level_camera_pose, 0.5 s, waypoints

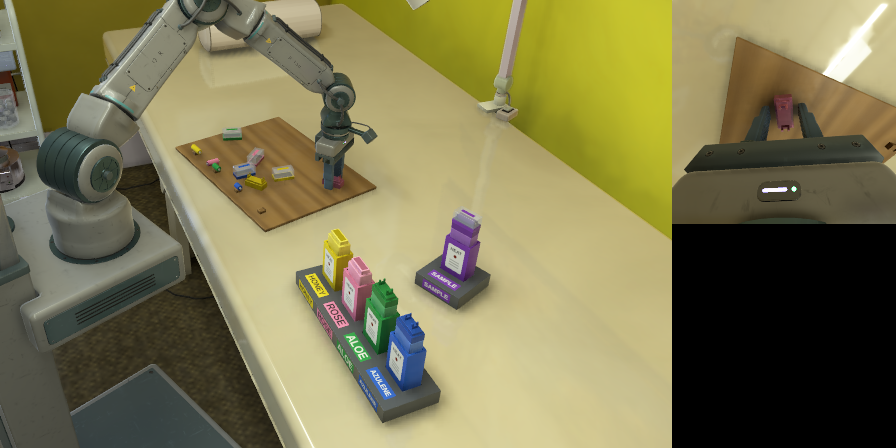R 32 864 1364, 0 100 0, -44 0 -90, 40. Base. Camera 886, 3 59 81, 100 -4 0
R508716591500600500456500410040 B500500500

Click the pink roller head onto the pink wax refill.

R508713591500600500456500410017
